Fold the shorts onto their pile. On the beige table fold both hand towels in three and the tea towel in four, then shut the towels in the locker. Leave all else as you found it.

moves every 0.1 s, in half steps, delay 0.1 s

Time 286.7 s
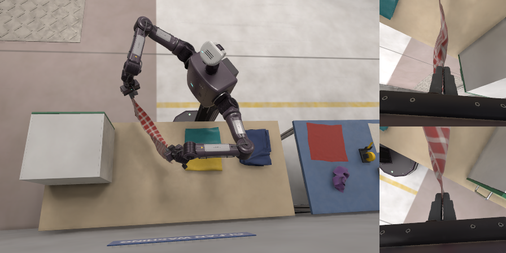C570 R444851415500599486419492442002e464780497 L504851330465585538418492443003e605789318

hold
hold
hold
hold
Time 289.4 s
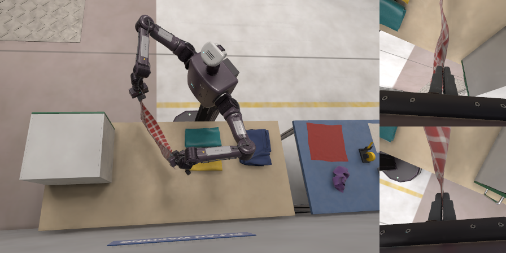C570 R458854412501599486414494449002e466776496 L512854322470587538415494447003e606789319

R544508496500506496500 L522508480498504496500
R546508496500506498500 L524510480498504496500
R546508494500508498500 L524510480498506496500
R544506494500508498500 L524508480498506496500
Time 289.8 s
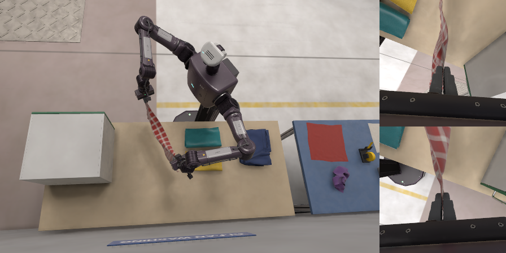C570 R467856411502599486412495453002e465777495 L517857317473589537414495450003e607789319

R544508496500506498500 L522508482496504496500
R544508496502506498500 L522508480496504496500
R544508496500508496500e500494478 L524508480498504496500
R544508496500506496500e500494480 L522508480498504496500
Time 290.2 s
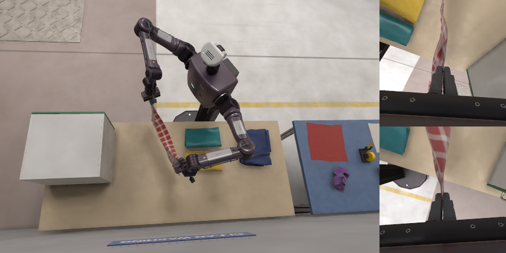C570 R477858409502599487409497458002e464777491 L522859312477590536412496453003e607788319

R544508496500506498500 L522508482498506496500
R546508496500508498500 L524510482496506496500
R544508496500508498500 L522508480496504496500
R544508496500506498500 L522508480498504496500
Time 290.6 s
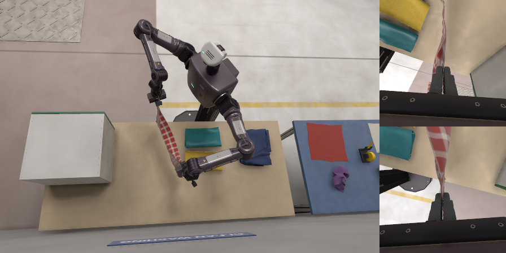C570 R487860408504599487407498463002e464776487 L526861307481591536410498457003e606788319

R544508496500506498500 L522508482498506496500
R540506496500506498500 L521508484498504496500
R524504500500504498500 L513504491498502496500
L506500499
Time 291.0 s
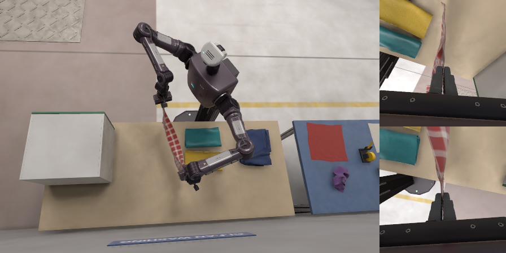C570 R496862406504599487405500468002e464776482 L531863302484592535409500460003e605787319

R502498504
R500498504
hold
hold
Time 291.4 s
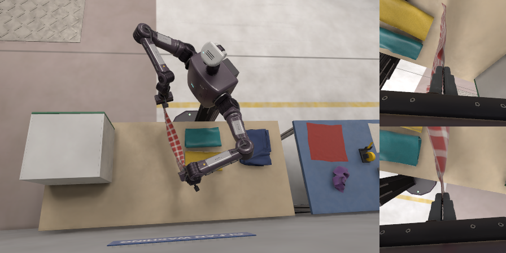C570 R497862406505599487405500468002e464776481 L532864301485593534408500460003e605787319

hold
R498498504 L500498504
hold
hold
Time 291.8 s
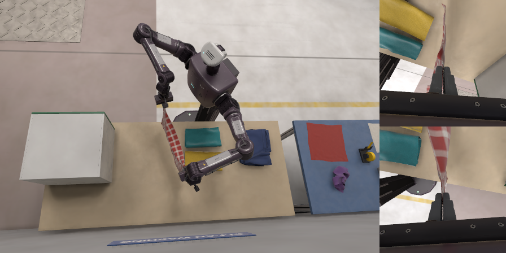C570 R497862406505599487405500468002e464776482 L532864301485593534408500460003e605787319

hold
L500498504
hold
hold
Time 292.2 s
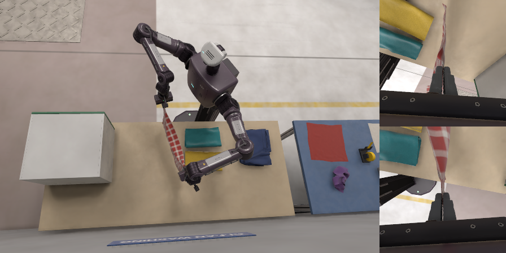C570 R496862406505599487405500468002e464776482 L531864301485593534408500460003e605787319

hold
hold
hold
hold
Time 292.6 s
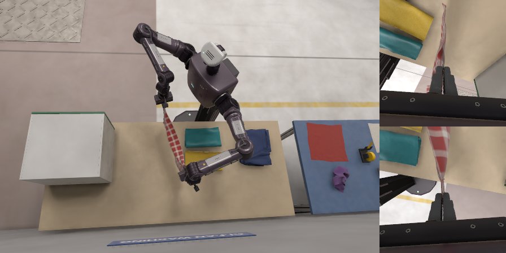C570 R497862406505599487405500468002e464776482 L531864301485593534408500460003e605787319

hold
hold
hold
hold
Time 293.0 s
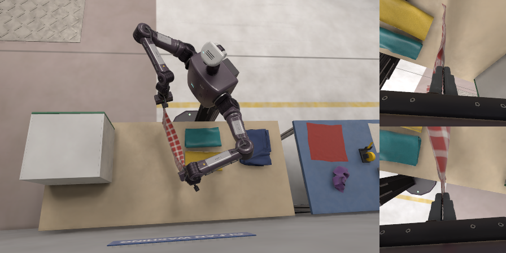C570 R496862406505599487405500468002e464776482 L531864301485593534408500460003e605787319

hold
hold
hold
hold
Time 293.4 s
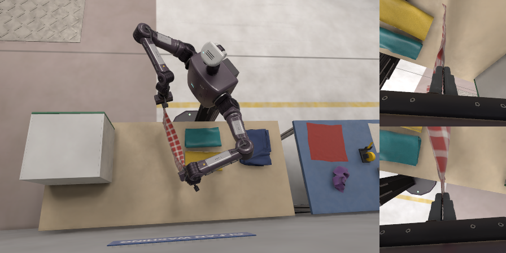C570 R496862406505599487405500468002e464776482 L531864301485593534408500460003e605787319

hold
R496516502 L496514502
R490530499 L490530501
R486536497 L486534499
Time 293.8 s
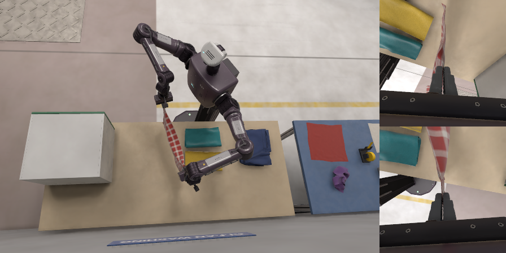C570 R496864406504599487405500468002e464776481 L531865301485593534408500460003e604787319

R482534498e495512490 L484532498
R482532500 L482532498e472504497
R484528500 L482530498500500502500e470504497
R482528498 L482526498
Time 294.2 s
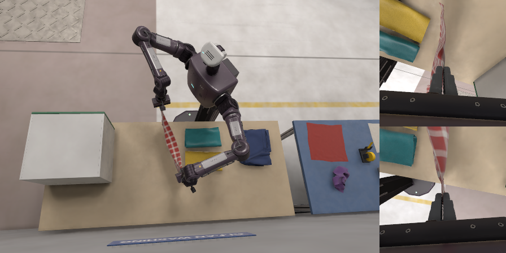C570 R492871404505599487405500468002e462779479 L527873300486593535408501460003e600789318

R478528496 L480528496
R476526496 L476528496
R476526496 L476528496
R476528496 L476526496
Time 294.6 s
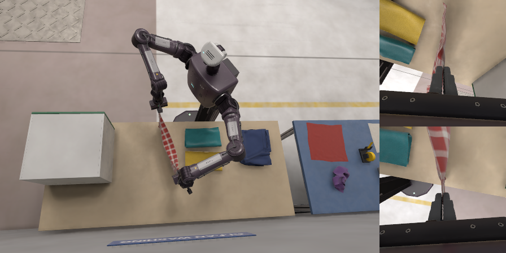C570 R488878403505599487405500468002e461783478 L523880298485593535408500460003e594791317

R475526494 L478526496
R478526496 L478526496
R478526496 L478526496
R478526496 L478524496
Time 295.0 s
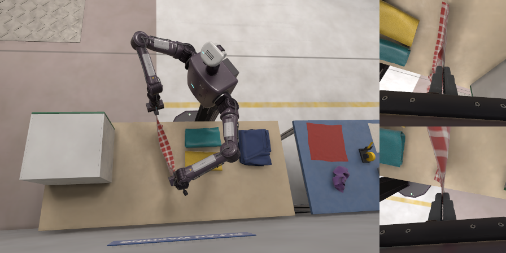C570 R482884401505599487405500468002e459786476 L517886297485593535408500460003e587794316

R475526494 L475524494
R475524494 L475524494
R473524494 L476526496
R474526496e499510486 L476526496
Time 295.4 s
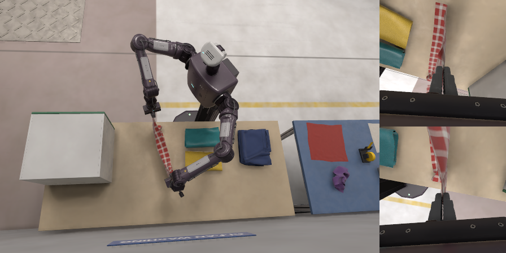C570 R477890399505599487405500468002e458790475 L511892295485593535408500460003e579797317

R478524496 L478522496
R486512497 L486512499
hold
hold
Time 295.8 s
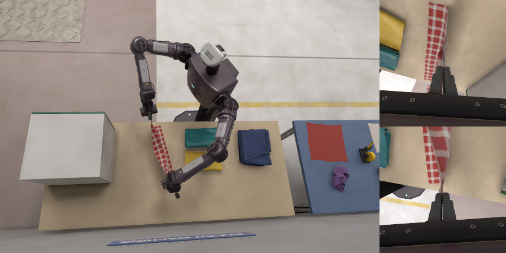C570 R471895397505599487405500468002e458792473 L506897293485593535408500460003e573801318

hold
R502498504
hold
hold
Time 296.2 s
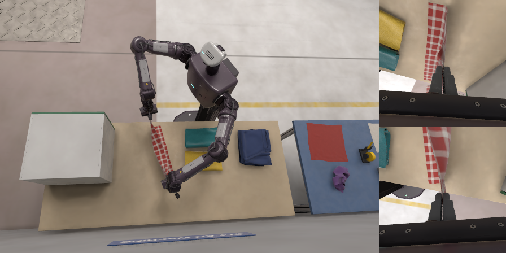C570 R472895398504599487405500468002e458792473 L507897293485593535408500460003e573801318

hold
hold
hold
hold
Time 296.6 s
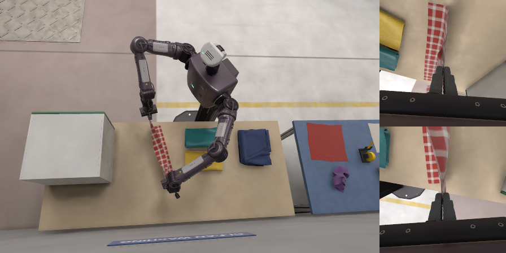C570 R471895398505599487405500468002e458792473 L506897293485593535408500460003e573801318

hold
hold
hold
hold
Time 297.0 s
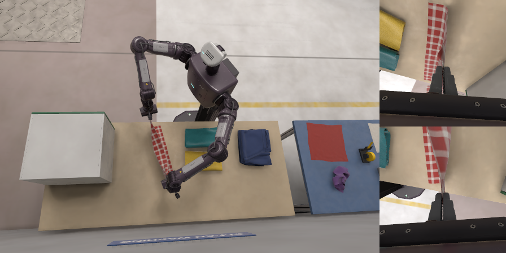C570 R472895398505599487405500468002e458792473 L507897293485593535408500460003e573801318

hold
hold
hold
hold
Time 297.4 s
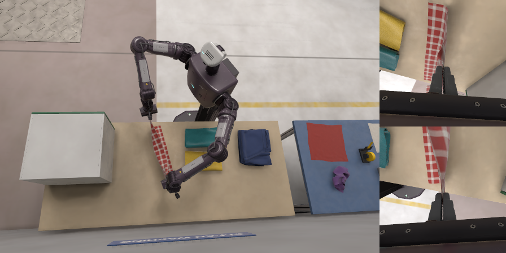C570 R472895398505599487405500468002e458792473 L506897293485593535408500460003e573801318

hold
hold
hold
hold
hold
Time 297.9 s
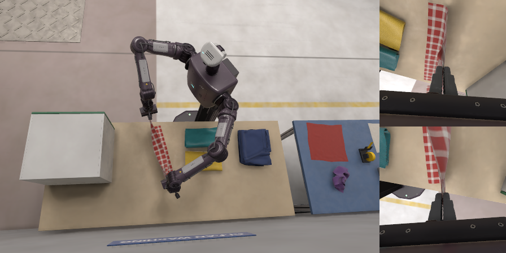C570 R472895398505599487405500468002e458792473 L506897293485593535408500460003e573801318

hold
R490510499498500504500 L490510501498500504500
R478522496497500508500 L480520496497500508500
R473528494497500508500 L475526494497500508500
R473526494497500508500 L473524494497500508500
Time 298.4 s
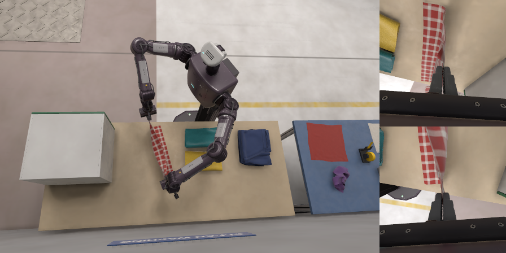C570 R469898396501599486405496468002e458793472 L504900292481592533408496460003e572803318

R473524494497500510500 L474524496497500510500
R474526496497502510500 L474524496495500511500
R476526496497502510500 L475524494495500511500
R475524494497500508500 L476524496497500508500
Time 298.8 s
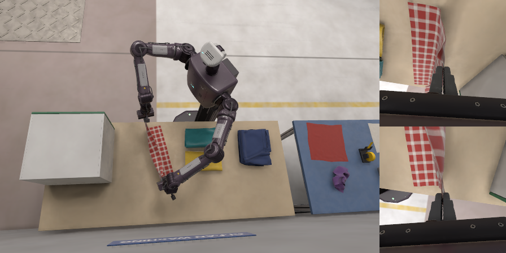C570 R462904395494599484406489469002e457796470 L497906290475592531409489460003e569808318

R473524492495500509500e495532492 L476524496497500508500
R471526495495500511500e495532494 L473524494495500511500
R470526497497500510500e497526492 L471524493493498511500
R469524493497500510500 L469524495493498509500
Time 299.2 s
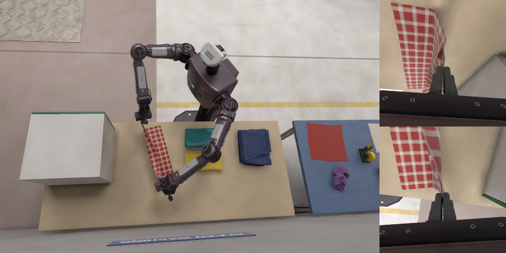C570 R456910393487597481407482469002e456801468 L491912288469591529410482461003e566814319

R467524491497500510500e499528488 L467524493493500509500
R465526491497500510500e498538496 L467526493493500509500
R467526493495500511500 L467526493493498509500
R471526495495500511500 L471524495493498509500
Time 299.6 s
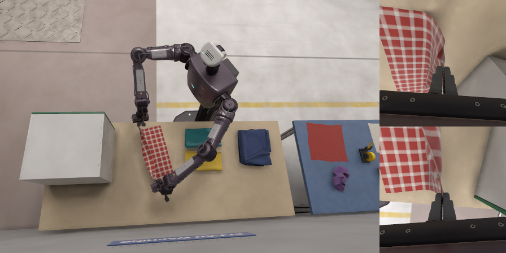C570 R449916390480596479408474469002e456807467 L484918285464590524411475461003e561821322

R478524496497500508500 L478522496493498509500
R484522498497500508500 L486520497493498509500
R494522499497500510500 L496520502493498509500
R504520504497500508500 L507518505493498507500
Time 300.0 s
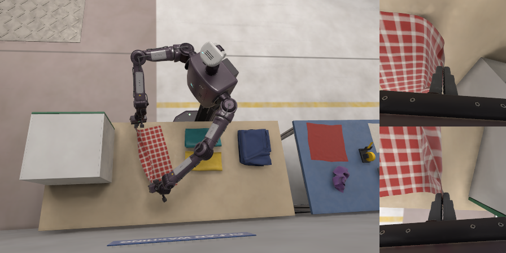C570 R444922389474594477410467470002e456811466 L479924284458589519414467462003e558827325

R517516506497500506500 L519514508495500507500
R527518511497500506500 L529514511495500507500
R535518513497500508500e499528506 L535512513494498505500
R540516516499500508500e499532508 L540512516494498505500
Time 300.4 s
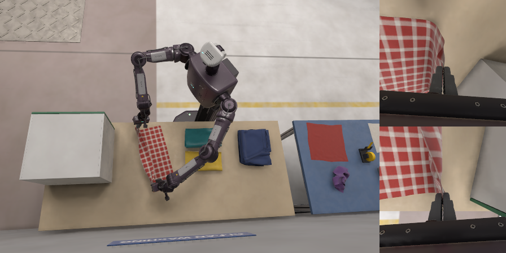C570 R448926390469592475412462471002e456815465 L483928285454587515416462463003e565827321

R544516516499500506500e502524498 L540512516495500507500
R544518516497500506500e503514490 L540514516497500506500
R540518514497500508500e503516490 L538514515497498506500
R535520513497500508500 L535516513495498507500
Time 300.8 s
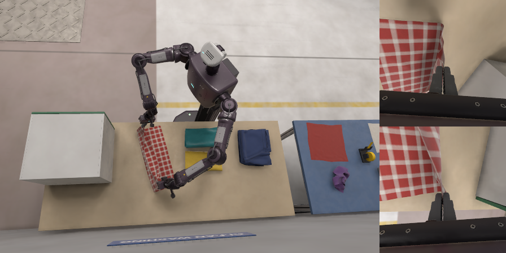C570 R457930393464589473414457471002e456819466 L491931288450586511418457463003e577826317

R533520513497500510500 L531514513493498509500
R532520515497500512500 L529514513493498511500
R533520513495500513500e507534491 L529516513493498513500
R533520513495500513500e508542499 L529518511493498513500
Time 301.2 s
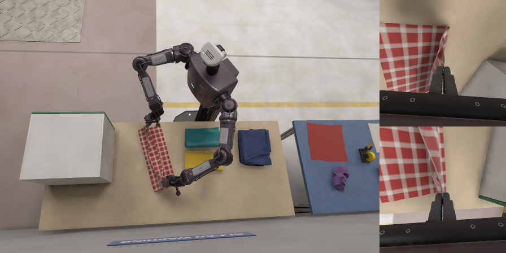C570 R464935395457585471418449472002e458824464 L498935290444583506421450464003e586826315

R531520513495500513500e510538495 L529518511493498513500
R529522513495500513500 L527518511493500511500
R529524511497500510500 L527520513495500511500
R527524511497500508500 L527522511495498509500
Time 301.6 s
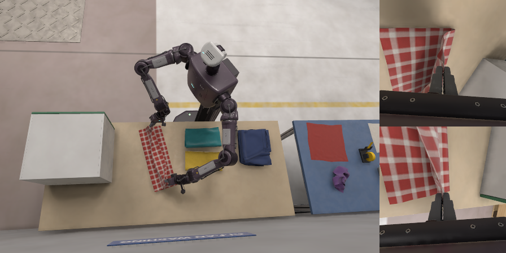C570 R471940397449580468423441474002e460833463 L504940292437578502426442466002e594829316

R527524511499500506500 L527524510494498505500
R527526511 L525524510
R525528510 L523524512498498500500
R525528510 L523526510
